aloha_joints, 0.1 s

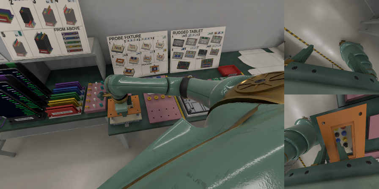R joints 42 32 -57 110 94 -128 45, 393 -146 94, 0 0 -100, 88 -48 0, 33. L joints -3 112 -22 118 114 -62 40, 322 470 199, 0 0 -100, 0 -100 0, 110. Torso joints 370. Base. Head -38 53. Camera 113 -45 623, 47 -37 -80, -62 -79 0
[-0.055, 1.961, -0.388, 2.066, 1.987, -1.077, 0.696, 1.00, 0.736, 0.550, -0.997, 1.921, 1.640, -2.233, 0.784, 0.30, 0.370, 0.000, 0.000, 0.000, -0.664, 0.933]

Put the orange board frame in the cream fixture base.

[-0.055, 1.961, -0.389, 2.066, 1.986, -1.077, 0.696, 1.00, 0.732, 0.549, -0.997, 1.919, 1.631, -2.228, 0.780, 0.21, 0.370, 0.000, 0.000, 0.000, -0.662, 0.933]
